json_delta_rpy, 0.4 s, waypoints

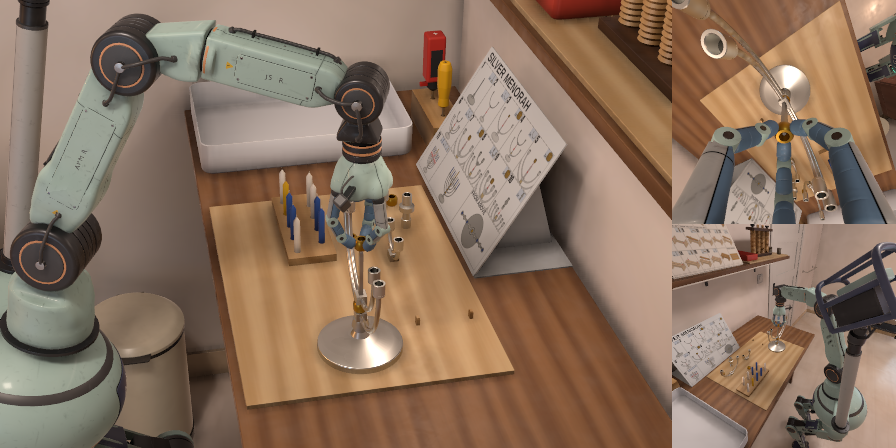R 431 -192 226, 0 -2 -100, -43 90 -2, 17, tips 0 -16 146, 14 8 147, -15 8 147. Base. Camera 27 -1601 1201, 21 81 -54, 97 -25 0

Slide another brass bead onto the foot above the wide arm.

{"arm": {"position": {"x": 0.1, "y": 0.0, "z": -9.3}, "grip": 0.01, "thumb": {"thumb_x": 0.0, "thumb_y": 11.7, "thumb_z": -6.0}, "index": {"index_x": -16.2, "index_y": -9.6, "index_z": -9.3}, "middle": {"middle_x": 16.3, "middle_y": -9.6, "middle_z": -9.3}}}
